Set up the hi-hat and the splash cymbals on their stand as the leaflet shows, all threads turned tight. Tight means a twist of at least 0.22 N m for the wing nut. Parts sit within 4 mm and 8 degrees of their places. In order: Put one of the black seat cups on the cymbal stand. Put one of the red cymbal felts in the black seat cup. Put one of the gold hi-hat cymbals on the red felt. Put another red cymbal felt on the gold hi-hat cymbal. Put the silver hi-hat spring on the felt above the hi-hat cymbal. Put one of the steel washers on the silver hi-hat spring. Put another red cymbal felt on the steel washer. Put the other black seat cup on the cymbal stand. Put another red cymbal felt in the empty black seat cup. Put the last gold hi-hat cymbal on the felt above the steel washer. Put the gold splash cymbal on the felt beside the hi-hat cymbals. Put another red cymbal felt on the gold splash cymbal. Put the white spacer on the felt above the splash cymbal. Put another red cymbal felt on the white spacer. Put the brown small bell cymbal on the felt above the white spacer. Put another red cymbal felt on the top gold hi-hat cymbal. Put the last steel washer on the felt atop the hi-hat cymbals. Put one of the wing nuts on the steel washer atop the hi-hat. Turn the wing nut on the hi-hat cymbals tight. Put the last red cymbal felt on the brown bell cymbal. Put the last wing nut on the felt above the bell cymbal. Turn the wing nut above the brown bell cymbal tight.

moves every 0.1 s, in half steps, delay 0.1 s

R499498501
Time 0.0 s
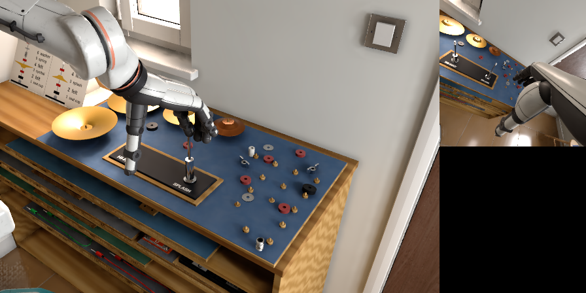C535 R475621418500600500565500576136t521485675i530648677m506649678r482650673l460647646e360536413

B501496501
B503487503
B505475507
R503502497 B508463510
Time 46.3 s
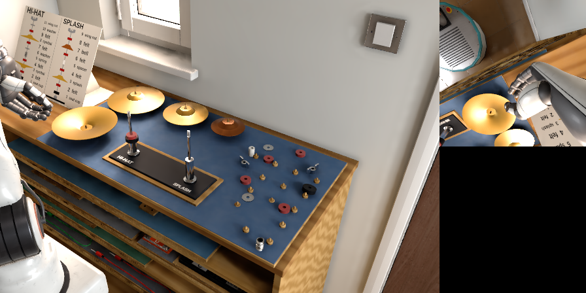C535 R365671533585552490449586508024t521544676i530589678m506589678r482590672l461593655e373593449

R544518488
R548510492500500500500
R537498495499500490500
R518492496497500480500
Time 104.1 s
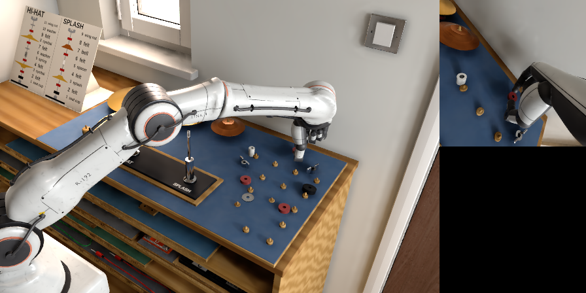C535 R561685504501600503519497598011t524543654i525588656m509562596r486557586l470557577e468604423

R398454499499496501500i500497499r499501497
R395454499499494501500
R398456499499494501500i500496499m500501499r499502498
R397456500499494501500
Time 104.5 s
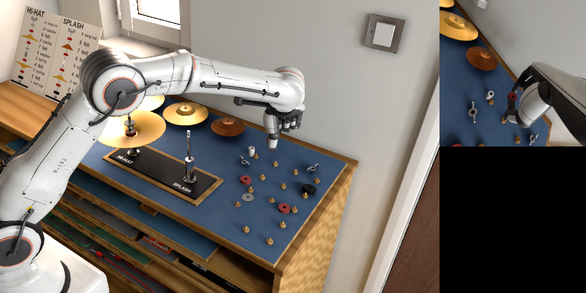C535 R540675504502600503517496598011t524543654i525588656m509563592r486558582l469558574e452586419

R394456500499494501500
R395456499500494503500
R398458499499492504500
R397460497497492503500
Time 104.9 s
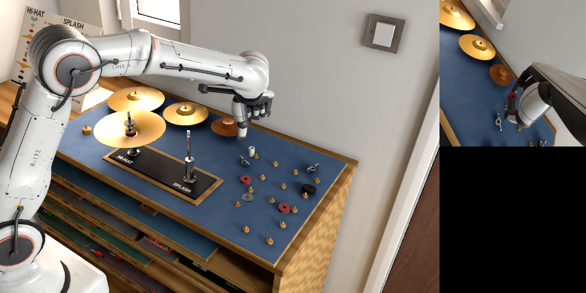C535 R518666504502600504513496599011t524543654i525587656m509563591r485560581l469558574e435574413

R395462499499494501500
R394460497500494503500
R394462497500494503500
R395466496499494501500
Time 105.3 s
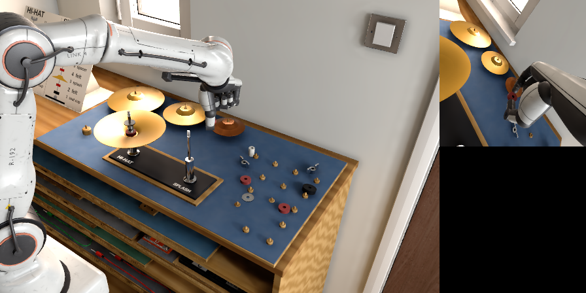C535 R495658503502600503509496600011t524543654i525587656m509563591r485560581l469558574e419567405

R394466494499494501500
R394466494499494504500
R393470493499494504500
R391474492500494503500
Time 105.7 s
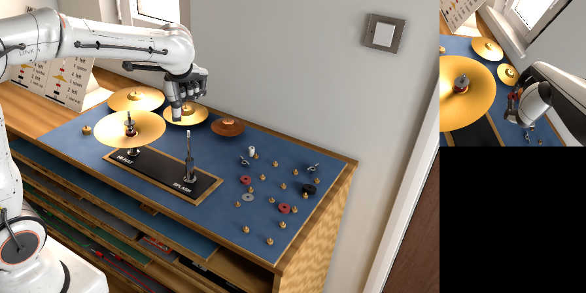C535 R472651502502600503505497600011t524543654i525587656m509563591r485560581l469558574e405564394

R395478490500494503500
R401484487500494503500
R420492489
R446498491
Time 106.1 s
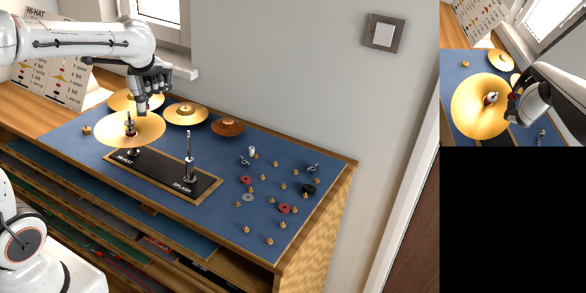C535 R449647500501600503501497600011t524543654i525587656m509563591r485560581l469558574e395564382

R468500495
R484500496
R494498497
hold
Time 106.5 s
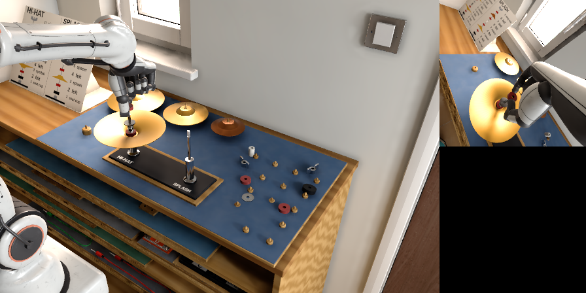C535 R441647498501600503500497600011t524543654i525587656m509563591r485560581l469558574e392565376

hold
R500500500
hold
hold
